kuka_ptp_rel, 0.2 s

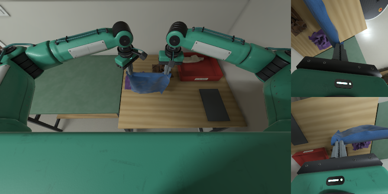R joints 76 35 -80 106 80 -94 -110, 553 -117 342, 0 3 -100, 0 100 3, 3. L joints 77 30 -81 104 80 -93 -56, 550 82 343, 0 -3 -100, -77 63 -2, 3. Torso joints 821. Base. Head 0 60. Camera 124 0 815, 50 0 -87, 0 -100 0

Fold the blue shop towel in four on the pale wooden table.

R: PTP_REL {A1 -0.03, A2 0.30, A3 -0.11, A4 1.23, A5 -0.41, A6 -0.02, A7 0.30}
R: GRIP(4.7)
L: PTP_REL {A1 -0.09, A2 0.16, A3 -0.01, A4 0.92, A5 -0.03, A6 -0.32, A7 1.82}
L: GRIP(3.9)
